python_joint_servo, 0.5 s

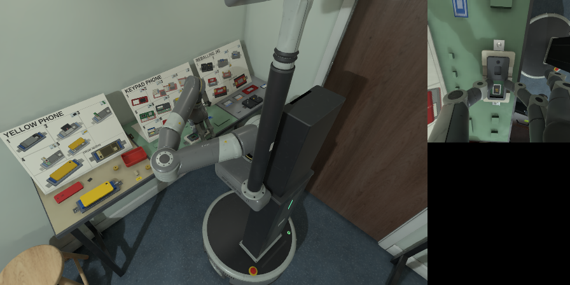R joints -77 94 -104 136 -51 -128 -15, 415 60 41, 1 0 -100, -100 -3 -1, 21, tips 0 -23 176, 30 100 173, 0 21 178, -30 101 174. Torso joints 662. Base. Camera -309 568 859, 53 -46 -72, -65 -76 0
arm.servo_j([-1.346, 1.646, -1.812, 2.372, -0.886, -2.239, -0.262])
arm.gripper.move(0.021)
arm.move_thumb(0.000, -0.023, 0.176)
arm.move_index(0.030, 0.100, 0.173)
arm.move_middle(0.000, 0.021, 0.178)
arm.move_ring(-0.030, 0.101, 0.174)
torso.move(0.662)
base.move(0.000, 0.000, 0.000)

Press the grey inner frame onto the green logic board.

arm.servo_j([-1.344, 1.638, -1.816, 2.367, -0.898, -2.242, -0.260])
arm.gripper.move(0.005)
arm.move_thumb(0.000, -0.022, 0.175)
arm.move_index(0.030, 0.112, 0.167)
arm.move_middle(0.000, 0.018, 0.177)
arm.move_ring(-0.030, 0.111, 0.167)
